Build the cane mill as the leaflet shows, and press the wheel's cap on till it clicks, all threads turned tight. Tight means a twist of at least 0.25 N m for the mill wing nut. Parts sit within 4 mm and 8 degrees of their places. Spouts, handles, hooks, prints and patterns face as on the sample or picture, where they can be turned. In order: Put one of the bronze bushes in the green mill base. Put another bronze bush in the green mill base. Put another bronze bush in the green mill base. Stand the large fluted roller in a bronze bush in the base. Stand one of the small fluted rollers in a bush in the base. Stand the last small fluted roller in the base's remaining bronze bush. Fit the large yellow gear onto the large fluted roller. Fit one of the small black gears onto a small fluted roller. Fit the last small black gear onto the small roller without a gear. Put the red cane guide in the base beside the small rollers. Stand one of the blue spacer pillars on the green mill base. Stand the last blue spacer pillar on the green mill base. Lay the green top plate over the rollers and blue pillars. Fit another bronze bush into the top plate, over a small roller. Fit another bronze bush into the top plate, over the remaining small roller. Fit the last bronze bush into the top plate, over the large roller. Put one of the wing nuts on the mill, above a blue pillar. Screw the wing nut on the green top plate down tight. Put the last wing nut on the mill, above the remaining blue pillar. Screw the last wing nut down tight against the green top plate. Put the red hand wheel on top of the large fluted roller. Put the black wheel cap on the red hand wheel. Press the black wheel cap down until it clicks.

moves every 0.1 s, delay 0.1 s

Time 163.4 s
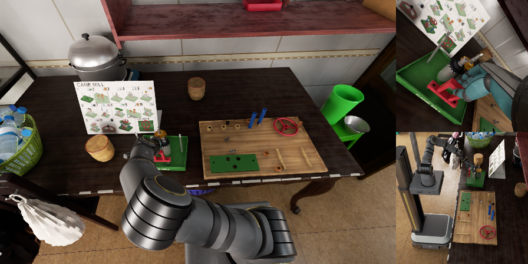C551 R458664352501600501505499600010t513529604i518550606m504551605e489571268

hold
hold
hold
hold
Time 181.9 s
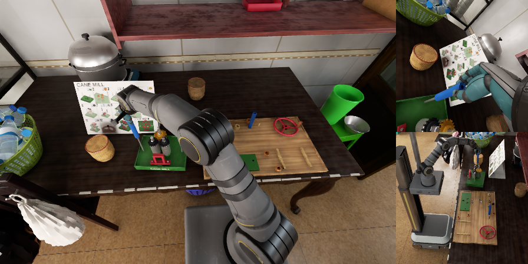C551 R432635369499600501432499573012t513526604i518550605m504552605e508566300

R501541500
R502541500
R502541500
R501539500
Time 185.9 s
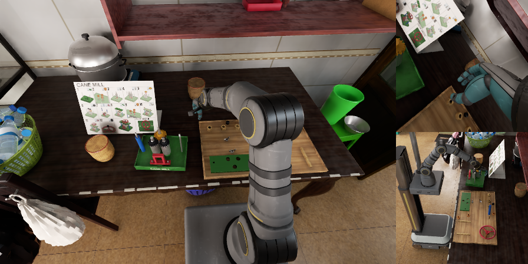C552 R505646391500600501469499595031t513517604i518561606m504561605e533558302

R568508521500511499500
R568510521500511500500
R568511521500511500500
R568512521500511500500
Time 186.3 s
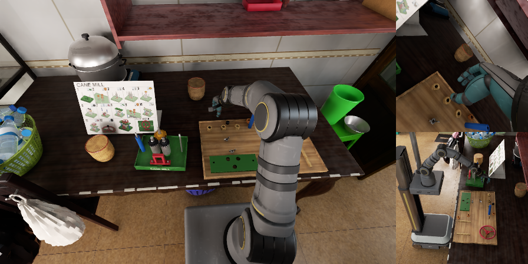C552 R525649397500600500480499598031t513517604i518561606m504561605e539560305

R567512521500511500500
R567512522500511500500
R567512522500511500500
R567512522500511500500
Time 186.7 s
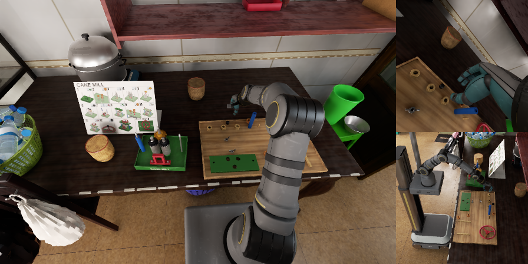C552 R547653404500600500493500600031t513517604i518561606m504561605e548566310

R566512521500511500500
R560514519500510500500
R550515515500508500500
R534514510
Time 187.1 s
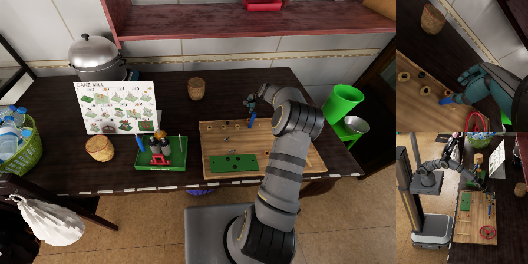C552 R570658411499600499506501600031t513517604i518561606m504561605e557577316

R520511506501503499500
R508507503
hold
R500501501500500500500
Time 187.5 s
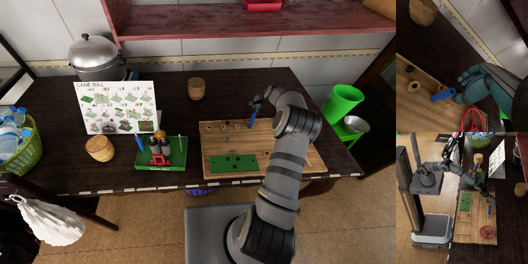C552 R575661413500600500508500600031t513517604i518561606m504561605e558581317

R500500500
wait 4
R499500500
hold
hold
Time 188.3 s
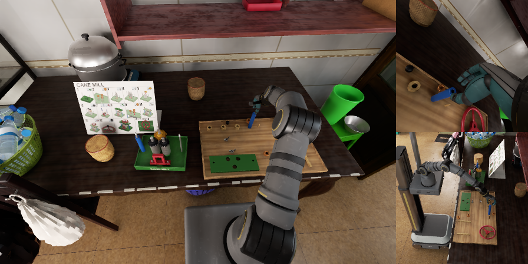C552 R575661413500600500508500600031t513517604i518561606m504561605e558581318

hold
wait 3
R500502499
R501505499500501500500
R501510499
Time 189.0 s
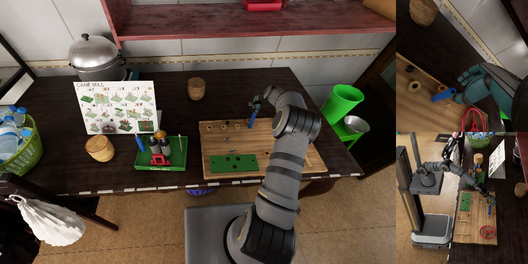C552 R575662413500600500508500600031t513517604i518561606m504561605e558581318

R501514499
R501517499
R501518499
R501515500
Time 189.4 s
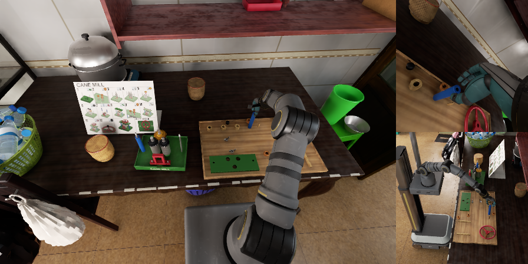C552 R575667412500600500509500600031t513517604i518561606m504561605e559584319

R500511500
hold
hold
R500500500
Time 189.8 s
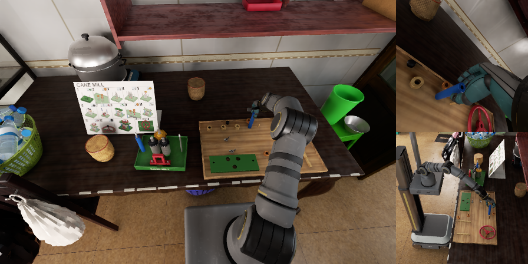C552 R575670412500600500509500600031t513517604i518561606m504561605e559585319

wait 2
Rt500505500i500494500m500495500
hold
Rt500505500i500494500m500494500
Rt500504500i500494500m500494500
